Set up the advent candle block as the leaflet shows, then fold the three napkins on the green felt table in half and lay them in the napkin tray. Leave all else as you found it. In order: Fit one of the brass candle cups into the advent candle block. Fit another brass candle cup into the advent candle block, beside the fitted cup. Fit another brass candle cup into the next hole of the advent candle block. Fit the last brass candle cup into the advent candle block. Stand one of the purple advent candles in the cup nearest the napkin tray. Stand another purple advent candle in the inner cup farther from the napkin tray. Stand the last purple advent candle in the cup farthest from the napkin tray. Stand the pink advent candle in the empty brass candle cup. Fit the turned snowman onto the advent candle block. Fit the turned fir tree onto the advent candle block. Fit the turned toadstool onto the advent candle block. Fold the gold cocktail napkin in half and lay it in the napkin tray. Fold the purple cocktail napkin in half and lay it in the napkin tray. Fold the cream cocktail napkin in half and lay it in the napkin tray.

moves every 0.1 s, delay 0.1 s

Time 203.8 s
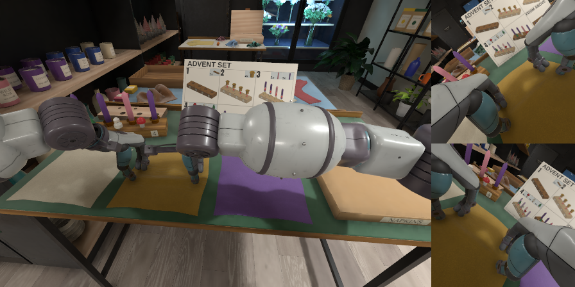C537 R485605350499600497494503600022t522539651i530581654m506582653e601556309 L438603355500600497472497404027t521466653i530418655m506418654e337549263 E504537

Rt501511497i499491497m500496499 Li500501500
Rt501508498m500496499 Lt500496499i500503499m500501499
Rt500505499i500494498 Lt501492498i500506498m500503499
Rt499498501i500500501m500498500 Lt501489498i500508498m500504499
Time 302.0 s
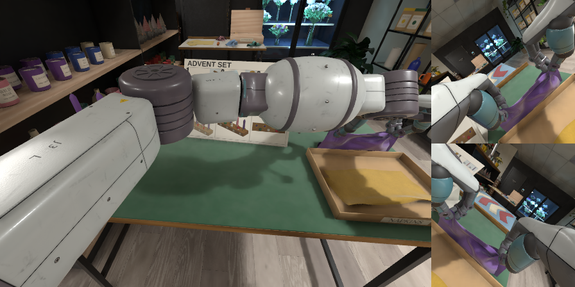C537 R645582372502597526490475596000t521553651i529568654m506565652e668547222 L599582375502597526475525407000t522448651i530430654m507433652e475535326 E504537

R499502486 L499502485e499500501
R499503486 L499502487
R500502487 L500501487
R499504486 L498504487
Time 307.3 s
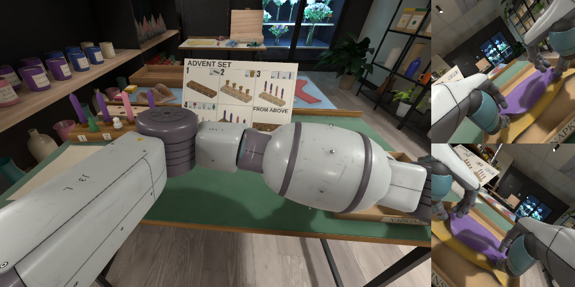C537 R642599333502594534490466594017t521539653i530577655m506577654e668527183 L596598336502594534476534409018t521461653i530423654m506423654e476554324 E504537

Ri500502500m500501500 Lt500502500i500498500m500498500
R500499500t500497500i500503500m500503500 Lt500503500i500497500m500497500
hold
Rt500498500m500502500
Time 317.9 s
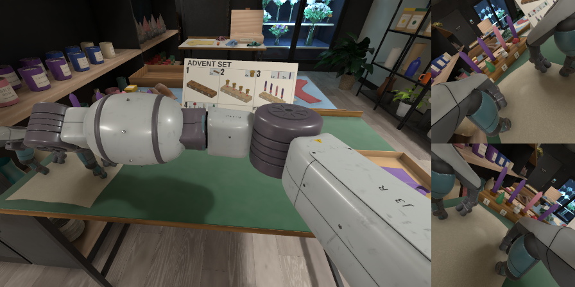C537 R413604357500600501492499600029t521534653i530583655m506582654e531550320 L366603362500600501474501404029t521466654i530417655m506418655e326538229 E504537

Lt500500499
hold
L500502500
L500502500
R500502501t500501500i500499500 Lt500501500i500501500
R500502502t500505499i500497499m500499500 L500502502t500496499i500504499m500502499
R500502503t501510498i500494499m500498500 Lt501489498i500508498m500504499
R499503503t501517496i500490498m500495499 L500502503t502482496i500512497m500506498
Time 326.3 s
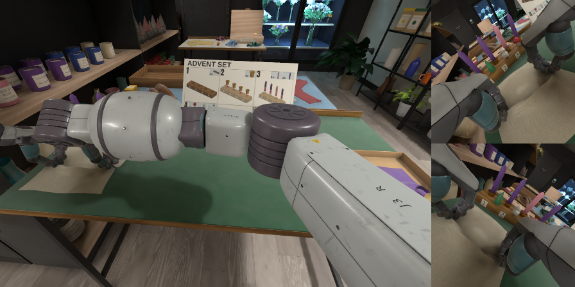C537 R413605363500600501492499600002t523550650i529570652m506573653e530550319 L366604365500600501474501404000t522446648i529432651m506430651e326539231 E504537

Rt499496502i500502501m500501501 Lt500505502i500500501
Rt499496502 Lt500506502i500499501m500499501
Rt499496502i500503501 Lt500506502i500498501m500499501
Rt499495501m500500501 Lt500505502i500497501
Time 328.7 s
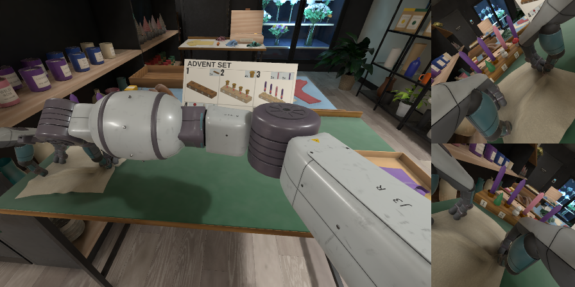C537 R413605364500600501492499600000t522550651i530568653m506566652e530550320 L366604362500600501474501404039t522474653i530414654m506415654e326538229 E504537

L499502498t500509500i500495500m500494500
L499502498i500495500
Rt502521492i499486495 L499502498t500505500i500493500m500494500
L499502498t500505501i500494501m500495501
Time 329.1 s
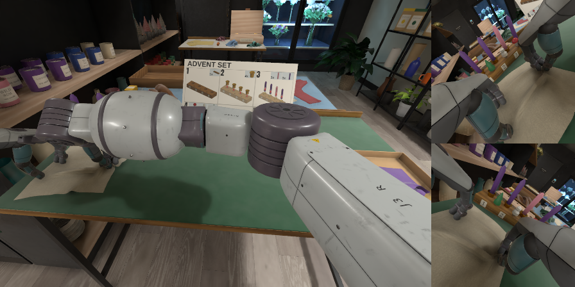C537 R413605364500600501492499600000t523550651i530568653m506565653e530550320 L366604362500600501474501404051t521480653i530409654m506409654e326538228 E504537

Li500495501m500495501
Rt502521492m500497499 L500502499t500504501
Ri499485494
hold
Rt502522491 Li500499500m500498500
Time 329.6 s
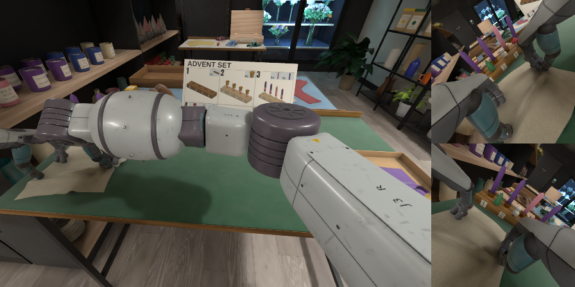C537 R412605364499600501492499600000t522550652i530568654m506564652e530550320 L366604361500600501474501404054t521479653i530404655m506404655e326538227 E504537

Rm501497498 L500502500
R500501501 L500500500
R500499501 L500497500t500499500i500502500m500501500
R500497500 L499495500t500494499i500505499m500503499
R500495500 L499494500t501487498i500508499m500505499
R500494499 L500496501t501482497i500510498m500506499
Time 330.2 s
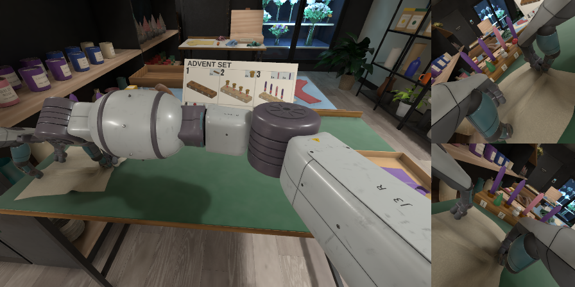C537 R413605364500600501492499600000t522550652i530568654m507564652e530550319 L366602361500600501473501404050t521477653i530408654m506405654e326538227 E504537

R500495499 L501498502t500501501i500500501m500501501
R500496498 L501500503i500498501
R500496499 L501500503t500503501i500501500m500501500
R500495499 L501500503t500501500i500501500m500501500
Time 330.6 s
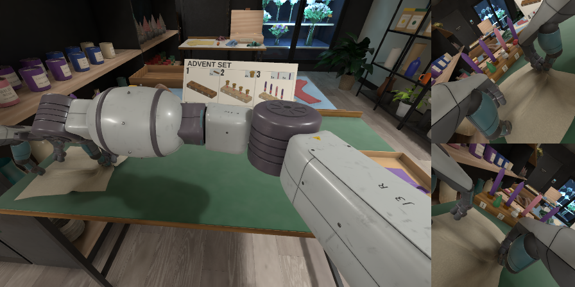C537 R413603364500600501492499600000t522550652i530568654m507564652e530549319 L366602361500600501474501404042t522472653i530411655m506408654e326538227 E504537

R500495499 L502500502t500497500i500503500m500504500
R500496498 L502500502t500497500m500504500
R500496499 L502501503t500496500i500504500m500505500
R500496499 L501501503t500496500m500505500
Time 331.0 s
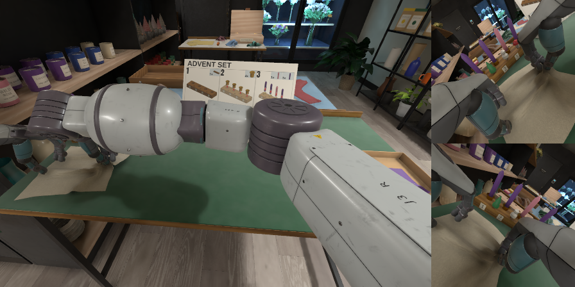C537 R413601363500600501492499600000t522550652i530568654m507564652e530548320 L366601363500600501474501404037t522470653i530414654m506412654e326538228 E504537

R500496499 L501501503t500499500i500501500m500501500
L500501502t500492498i500505499m500502499
L500503501t499499500i500501500m500501500
L500504500t500498500i500502500
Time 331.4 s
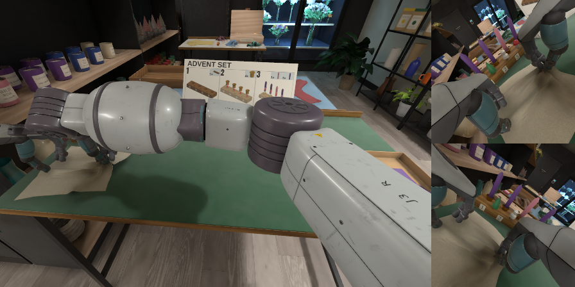C537 R413599363500600501492499600000t522550652i530568654m507564652e530547320 L367602364500600501473501404028t522465652i530418654m506415654e326538230 E504537

L500504499t500504501i500498501m500500501
L500504499t500502500m500501500
L499504500i500499500
L500503500
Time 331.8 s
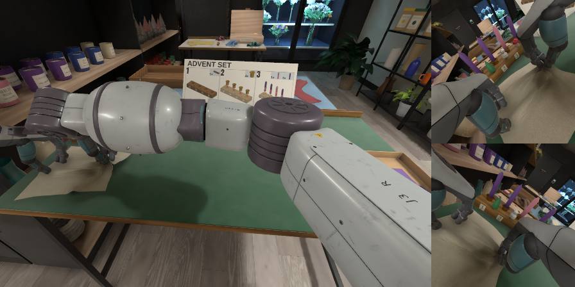C537 R413599363500600501492499600000t522550652i530568654m507564652e530547320 L367603363500600501474501404030t522467653i530417655m506416655e326538230 E504537

Lt500500501
hold
Lt500499500i500501500
Lt500496499i500503500m500502500
Lt500494498i500505499m500503499
L500502501t501492498i500506498m500503499
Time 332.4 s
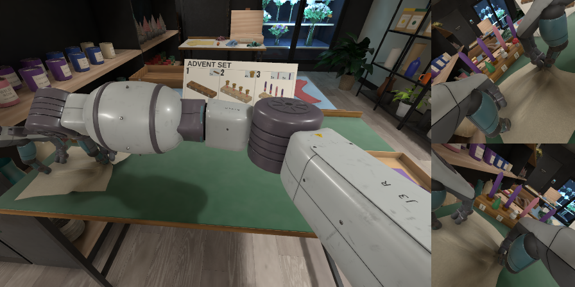C537 R412599363500600501492499600000t522550652i530568654m507564652e530547320 L367604363500600501474501404029t521467653i530418654m506417654e326538230 E504537

L500502502t501491498i500508498m500504499
Lt501490498i500508498m500504499
L500501502t501486496i500509498m500505499
L500501502t501488497i500507498m500505499
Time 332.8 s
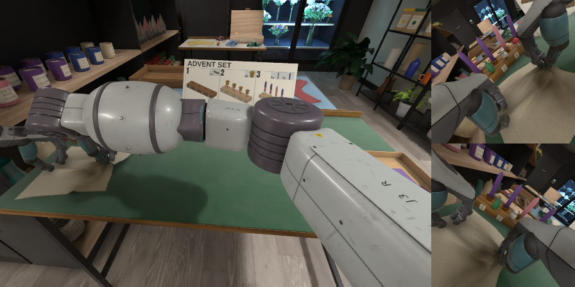C537 R413599363500600501492499600000t522550652i530568654m507564652e530547320 L367604364500600501473501404012t523456651i530426652m506421653e326539230 E504537

L500501502t501491497i500506498m500505499
L500501502t500495499i500504500
L500501502t500498500i500503500m500502500
Lt500500501i500501501m500501501
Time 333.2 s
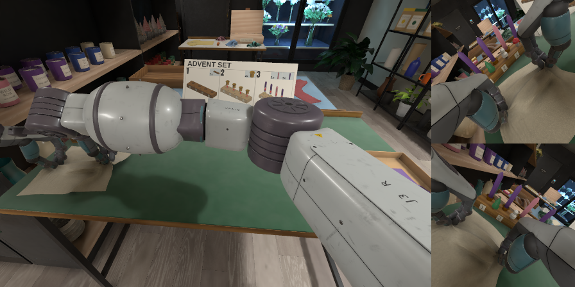C537 R412599363500600501492499600000t522550652i530568654m507564652e530547320 L367604365500600501474501404000t523448649i530431651m506427652e326539231 E504537

Lt499502501i500499501
Lt499504502i500498501m500500501
Lt499505502
Lt499505502i500497501m500499501
hold
Lt500505501i500498501
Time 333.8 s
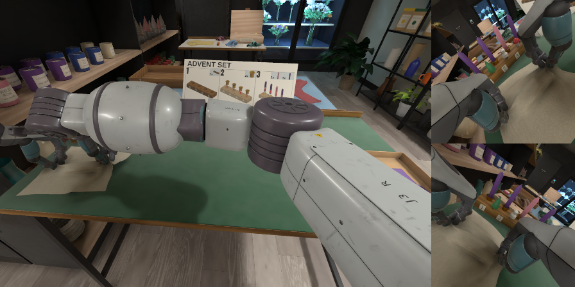C537 R412599363500600501492499600000t522550652i530568654m507564652e530547320 L367604365500600501474501404003t522452651i530430653m506428653e326539231 E504537

Lt500505501i500498501
Lt500505502m500499501
Li500498501
L500501500m500499501
L500499500
L500496500
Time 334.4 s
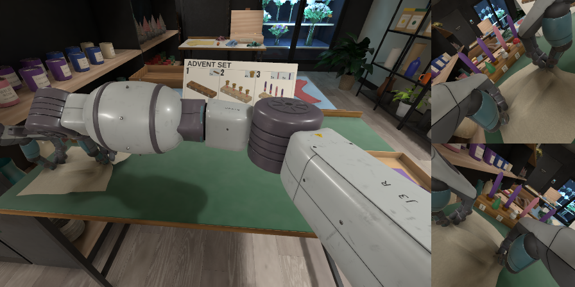C537 R412599363500600501492499600000t522550652i530568654m507564652e530547320 L367604365500600501474501404006t522454652i530428654m506427654e326539231 E504537

L500494500
L500493500
L500496499t500503500i500498500m500498500
Li500497500
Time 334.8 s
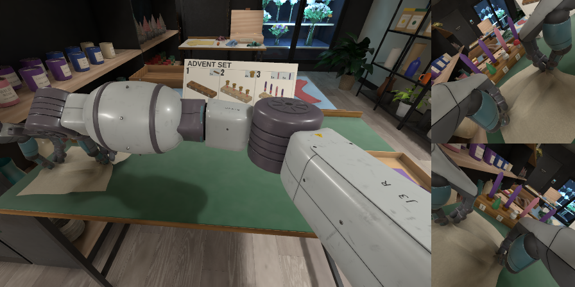C537 R413599363500600501492499600000t522550652i530568654m507564652e530547320 L367602365500600501474501404009t522457653i530428654m506427654e326538231 E504537

L500500499t500506500i500493500m500494500
L499500499t500502500i500497500m500498500
L499500498t500504500i500496500m500495500
L500500498t500502500m500498500
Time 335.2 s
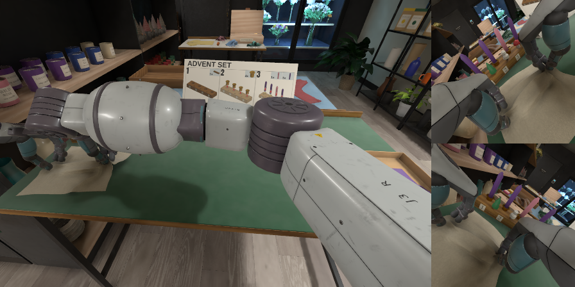C537 R413599363500600501492499600000t522550652i530568654m507564652e530547320 L367602364500600501474501404019t522462653i530422654m506423654e326538230 E504537

L500500498t500505500i500495500m500495500
L500500498t500502500i500498500m500498500
Lt500505500i500495500m500495500
L500500498t500502500i500498500m500498500
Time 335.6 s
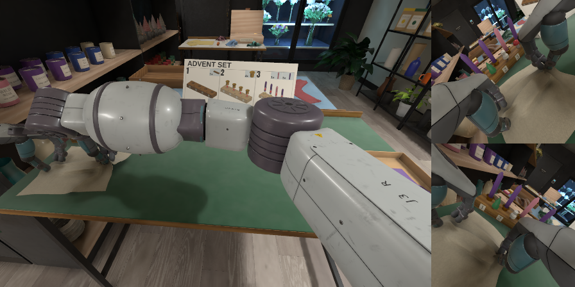C537 R413599363500600501492499600000t522550652i530568654m507564652e530547320 L367602364500600501474501404026t521465653i530418654m506419654e326538230 E504537

Lt500505500i500495500m500495500
L499500498t500502500i500498500m500498500
Lt500505500i500495500m500495500
L500500499t500507500i500493500m500493500
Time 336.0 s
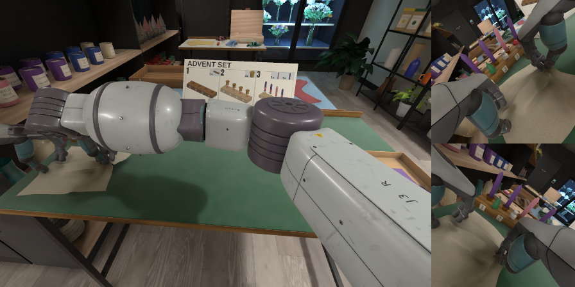C537 R413599363500600501492499600000t522550652i530568654m507564652e530547320 L367602363500600501474501404035t521469653i530414654m506414654e326538229 E504537

L501502499t500507500m500493500
L500504499t500505500
L500504500
L500504500
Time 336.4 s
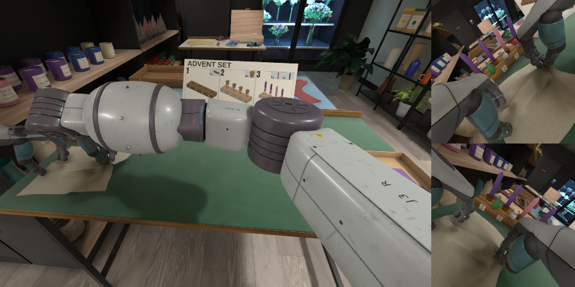C537 R413599363500600501492499600000t522550652i530568654m507564652e530547320 L367603363500600501474501404049t521476653i530407654m506407654e326538229 E504537

L500504500
L500504500t500499500i500499500
L500502501t501495500i500502500m500501500
L500502502t501489499i500506500m500503500
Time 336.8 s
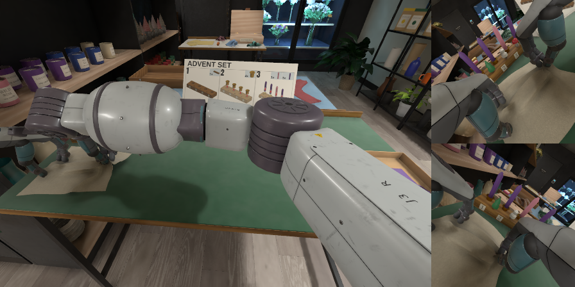C537 R413599363500600501492499600000t522550652i530568654m507564652e530547320 L367604363500600501474501404050t521477653i530407654m506407654e326538229 E504537

L500502503t501482497i500510499m500505499
L501502503t502476494i500513497m500508498
L501502503t501482496i500511498m500508499
L500501502t501491498m500506499
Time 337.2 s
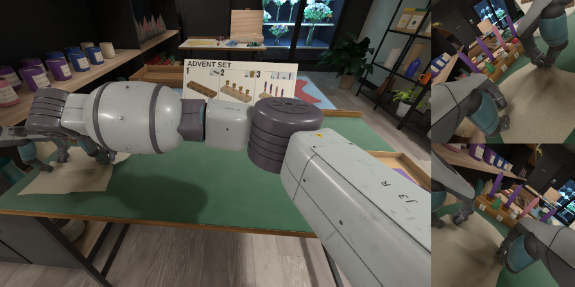C537 R413599363500600501492499600000t522550652i530568654m507564652e530547319 L367604364500600501473501404020t523457649i530419652m506413653e326538230 E504537

L500501501t500499501i500502500m500504500
L500501501t499502501m500503500
L500501502t499504502i500499501
L500501502m500502501
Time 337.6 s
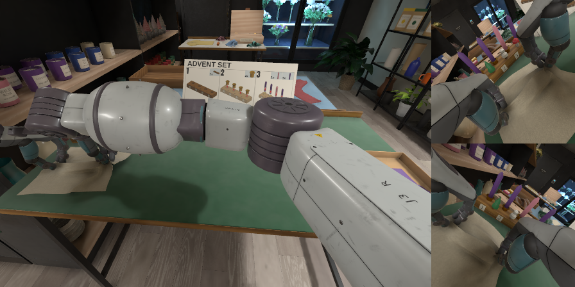C537 R413599363500600501492499600000t522550652i530568654m507564652e530547320 L367604364500600501473501404013t523453649i530423652m506417653e326539231 E504537

L500501502m500502501
L500501502t500499500i500501500m500502500
L500502503i500502500m500502500
L500502503t501494499i500504499m500503500
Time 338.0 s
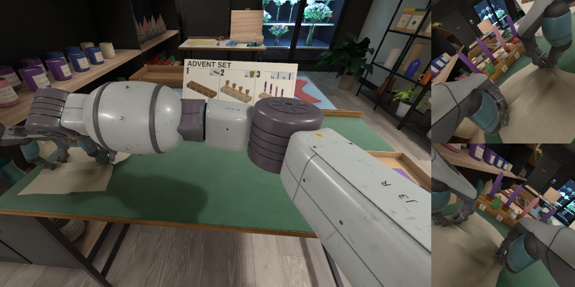C537 R412599363500600501492499600000t522550652i530568654m507564652e530547320 L367604365500600501473501404013t522455651i530423653m506420653e326539231 E504537

Lt501493498i500505499m500503500
L500501502t501489497i500507498m500504499
L500502502
L500501502m500503500
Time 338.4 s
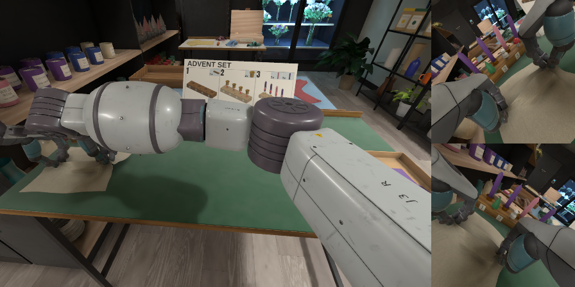C537 R412599363500600501492499600000t522550652i530568654m507564652e530547320 L367604366500600501473501404001t523448649i530429652m506424652e326539232 E504537

L500501501t500497500i500503500
Lt500499500i500502500
Lt499500501
Lt499502501i500500501m500500501
Lt499504502i500499501m500499501
Lt499505502i500498501
L500502500t499505502i500497501
Lm500499501
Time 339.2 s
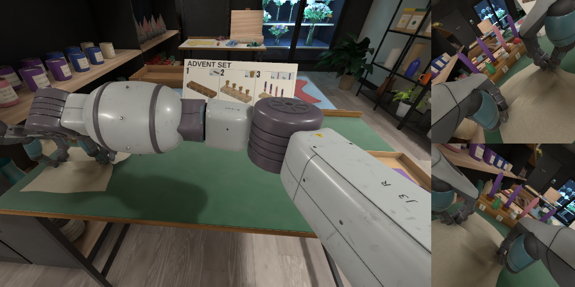C537 R412599363500600501492499600000t522550652i530568654m507564652e530547320 L367604367500600501474501404002t522450651i530429653m506426653e326539233 E504537

Lt500503501i500499501m500500501
L500503501t500499500i500502500m500501500
Lt501492497i500506498m500503499
L500503502t502483494i499511496m500506498
Lt502481493i499511496m500507498
L500503502t502482493
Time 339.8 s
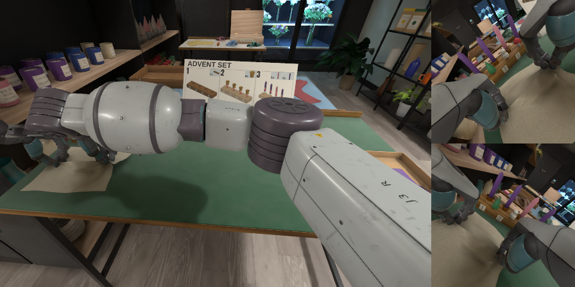C537 R413599363500600501492499600000t522550652i530568654m507564652e530547320 L367604367500600501474501404000t522449651i529431653m506431652e327539233 E504537

Lt502482493i500512496m500503499
L500503501
Lt502481492
Li500513495m500503499
hold
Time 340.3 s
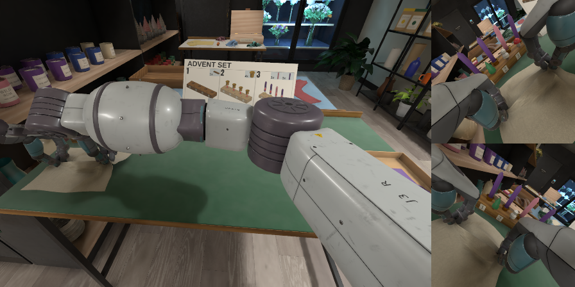C537 R413599363500600501492499600000t522550652i530568654m507564652e530547320 L367604367500600501474501404000t522448651i530431653m506433652e327539234 E504537

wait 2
L500501500
L501499500
L501497500
L500495500
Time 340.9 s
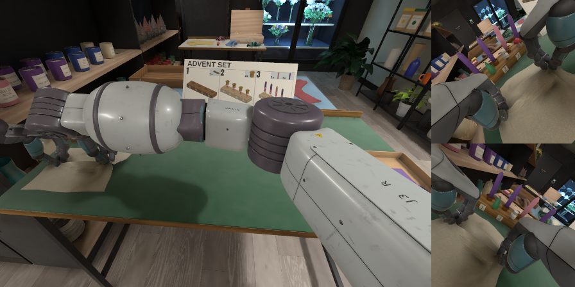C537 R413599363500600501492499600000t522550652i530568654m507564652e530547320 L368604367500600501474501404000t522448651i531432653m506434652e327539233 E504537

L499494499
L500494499
L500494499
L500495500
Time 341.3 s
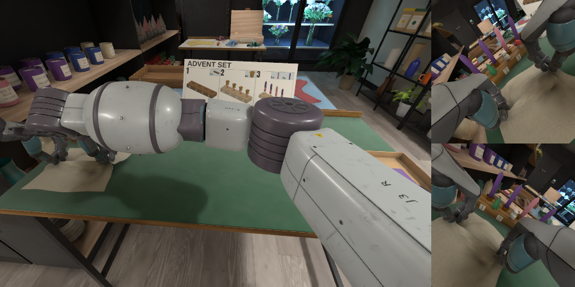C537 R413599363500600501492499600000t522550652i530568654m507564652e530547320 L368602367500600501474501404000t522447651i531432653m506434652e327539233 E504537

L500495500
L500495500499500500500
L500496500
hold
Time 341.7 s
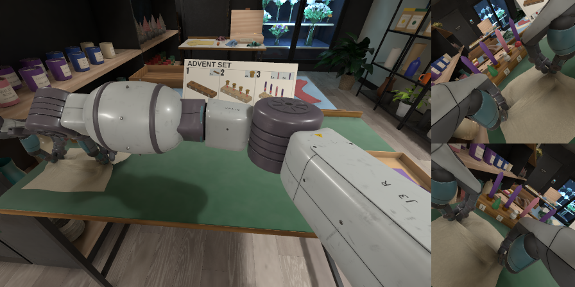C537 R413599363500600501492499600000t522550652i530568654m507564652e530547320 L368600367500600501474501404000t522447651i531432653m506434652e327539233 E504537

hold
R500496500 L500496499
R500493500 L500492499
R500488500500499500500 L500488499501499500500
R500486499e501490501 L500487499
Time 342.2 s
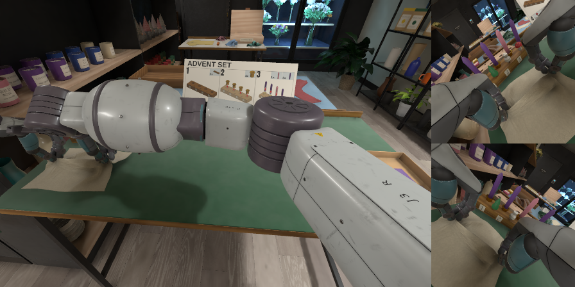C537 R413598363500600501492499600000t522550652i530568654m507564652e530547320 L368598366500600500474500404000t522447651i531432653m506434652e327538233 E504537

R500484500e501488501 L500485498500499500500
R501484499 L500483498
R501484499500499500500 L500482499
R501483499 L501482499
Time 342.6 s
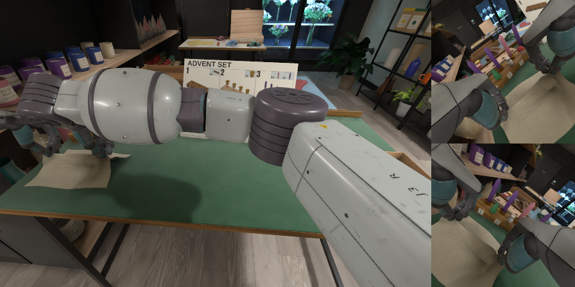C537 R413593363500600501491499600000t522551652i530568654m507564652e530543320 L368593366500600501475501403000t522447651i531432653m506434652e326538232 E504537

R501482500e500480501 L501482499
R501482499e501470500 L501482499
R502482499e502474500 L502482499
R503482498e502484500 L503482499
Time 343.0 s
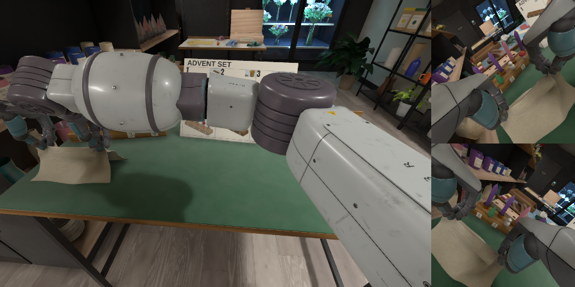C537 R413585362500600501490499599000t522551652i530568654m507564652e531535320 L368584365500600501475501403000t522447651i531432653m506434652e326537231 E504537

R504484498500500500500 L504484498501500501500
R504484498 L504483499
R505485498 L505484498
R506485498e506480499 L506485498
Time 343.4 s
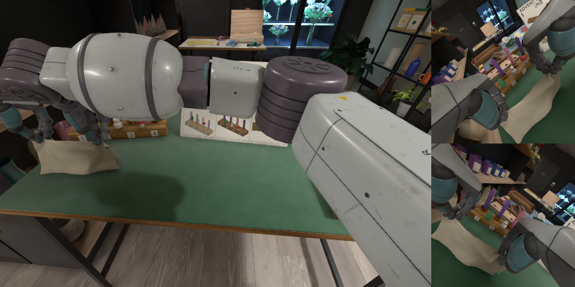C537 R414578361500600501490499599000t522551652i530568654m507564652e532530320 L369577365499600502475502403000t522447651i531432653m506434652e326536231 E504537

R508487498e507474499 L508486498
R511487498e511476499 L511487498
R512491498 L512490498
R511489500 L511490500
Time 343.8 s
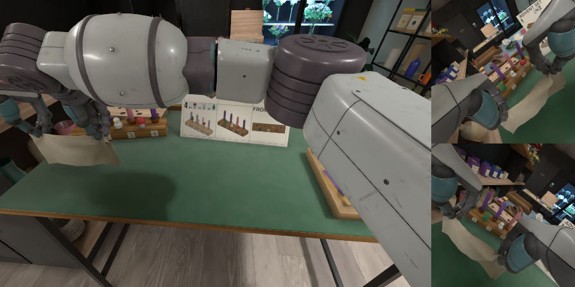C537 R418573360500600501490499599000t522550652i530568654m507564652e536523320 L372572364499600502475502403000t522447651i531432653m506434652e327536233 E504537

R509494499 L510494499
R507495500 L507495499
R504498500
L501499500
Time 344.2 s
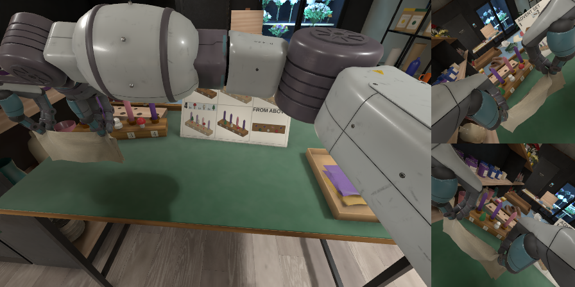C537 R421570360499600501490498599000t522551652i530568654m507564652e540521320 L376569364499600502475502403000t522447651i531432653m506434652e327536234 E504537

hold
hold
R500500500
hold
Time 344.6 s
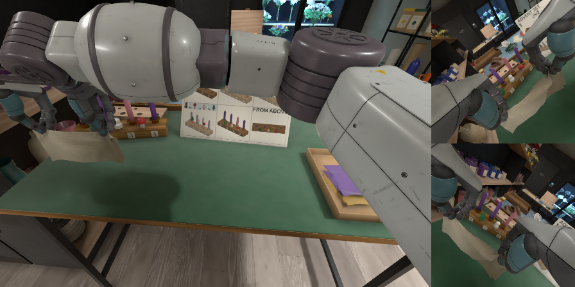C537 R422570360500600501490499599000t522551652i530568654m507564652e540521320 L377569364499600502475502403000t522447651i531432653m506434652e327536234 E504537

hold
hold
hold
hold
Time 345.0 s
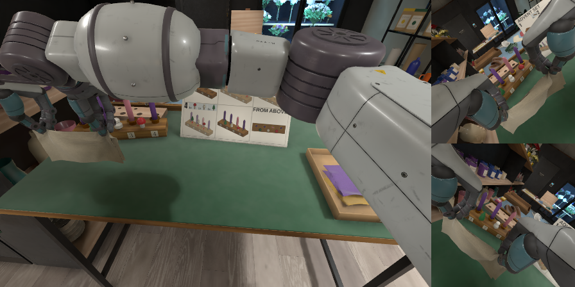C537 R422570360500600501490499599000t522551652i530568654m507564652e540521320 L377569364499600502475502403000t522447651i531432653m506434652e327536234 E504537

hold
hold
hold
R507499499 L507499499
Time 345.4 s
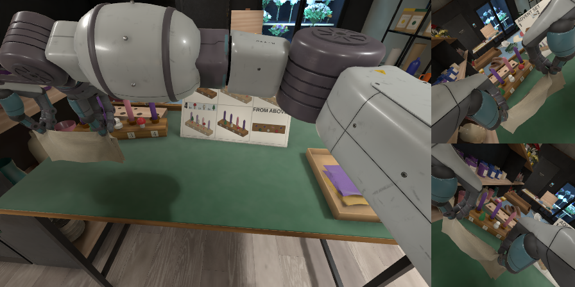C537 R422570360500600501490499599000t522551652i530568654m507564652e540521320 L377569364499600502475502403000t522447651i531432653m506434652e327536234 E504537

R516498499 L516498499
R526497498501500500500 L526497498
R531497498e530498501 L532496498
R535497498e533497500 L535496497
